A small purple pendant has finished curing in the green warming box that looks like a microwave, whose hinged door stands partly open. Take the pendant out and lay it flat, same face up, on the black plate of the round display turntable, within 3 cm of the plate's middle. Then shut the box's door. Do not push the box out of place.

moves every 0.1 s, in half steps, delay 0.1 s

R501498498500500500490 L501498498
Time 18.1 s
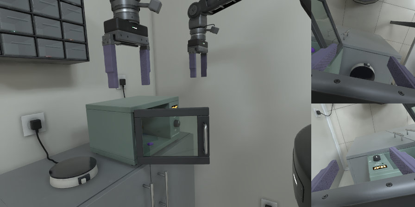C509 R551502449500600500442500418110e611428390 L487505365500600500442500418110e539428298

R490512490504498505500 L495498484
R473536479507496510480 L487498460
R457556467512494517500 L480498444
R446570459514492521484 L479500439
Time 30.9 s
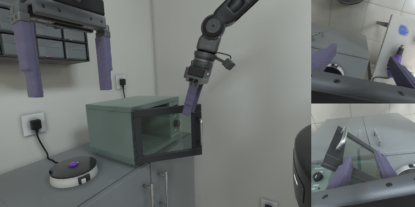C509 R528531399471595514455499411048e614420363 L470505321500600500442500418110e538424273

R459496597509506514500
R449496587509506512500
R445496576507504510500
R454498553506502509500
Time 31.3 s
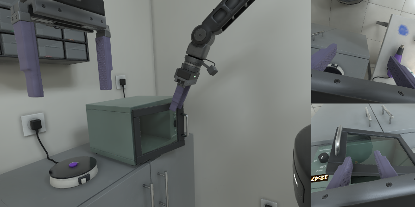C509 R518531419464591520451500413048e606422369 L470505321500600500442500418110e538424273

R466498535504502508500
R477496520502502507500 L504498498
R485496514502500504500
hold
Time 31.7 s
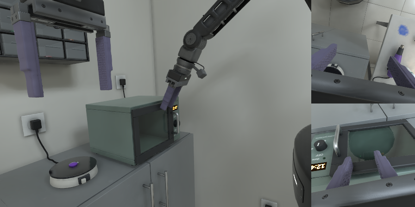C509 R512531426460589523450500413048e599425372 L470505321500600500442500418110e539424272

hold
R501498498
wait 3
R501500498
R500500497
hold
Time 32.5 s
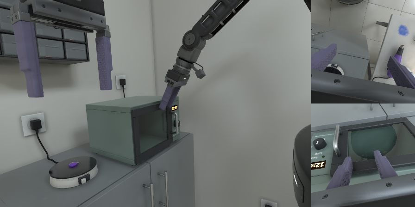C509 R511531427459588523451500413048e599425372 L470505321500600500442500418110e539424273

hold
hold
R521488486498500499500
R541478473498500496540
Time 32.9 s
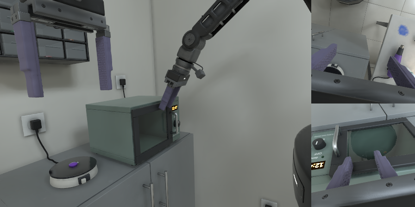C509 R511531426460589523450500413048e598425372 L470505321500600500442500418110e539424273

R553472463496500495540e549482475
R559472459498500493540e557484478
R560470458496500492540e567486488
R560472458496500492540
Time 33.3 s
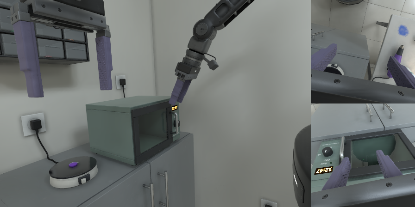C509 R522525418463590521451500413062e610421368 L470505321500600500442500418110e539424273

R553476463496500492540
R543480470498500493535
R526488482
hold
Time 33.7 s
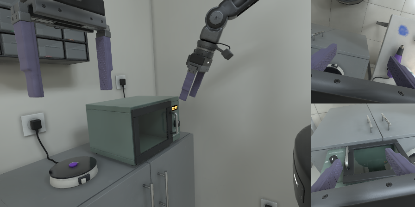C509 R532520411467592519451500413098e624420369 L470505321500600500442500418110e538424273

hold
hold
R503498500
hold
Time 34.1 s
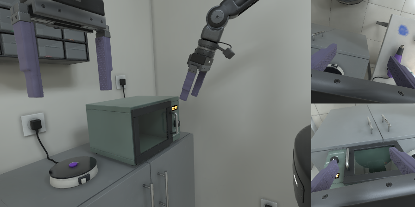C509 R532520411467593519451500413110e625420369 L470505321500600500442500418110e538425273

hold
hold
hold
hold
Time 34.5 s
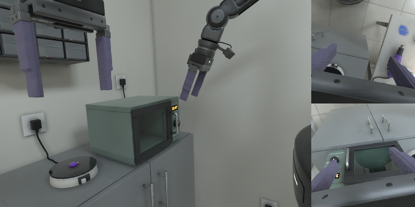C509 R532520411467593519451500413110e625420368 L470505321500600500442500418110e538424273

hold
hold
hold
hold
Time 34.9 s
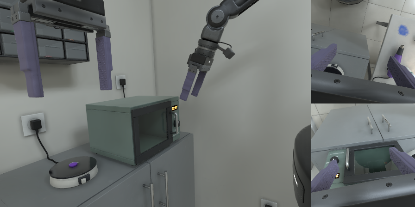C509 R532520411467593519451500413110e625420368 L470505321500600500442500418110e538424273

done
